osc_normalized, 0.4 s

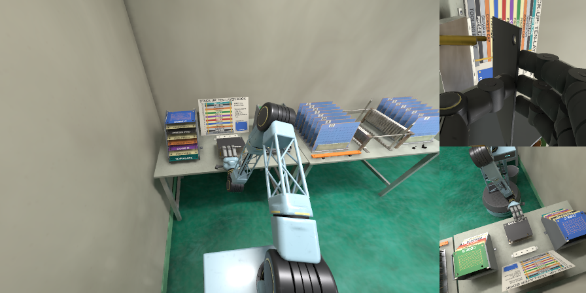R 808 52 109, 99 1 10, -10 -1 99, 0, tips 0 -9 173, 30 11 178, 0 11 178, -30 10 177. Base. Head -6 43. Camera 23 194 877, 73 -8 -68, -11 -99 0

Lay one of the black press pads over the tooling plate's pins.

[0.016, -0.009, -0.089, -0.030, 0.030, -0.001, 1.00, 0.000, 0.000, 0.000, 0.000, 0.000, 0.000, 0.000, 0.000, 0.000, 0.000, 0.000, 0.000, 0.000, 0.000, 0.000, 0.000, 0.000]
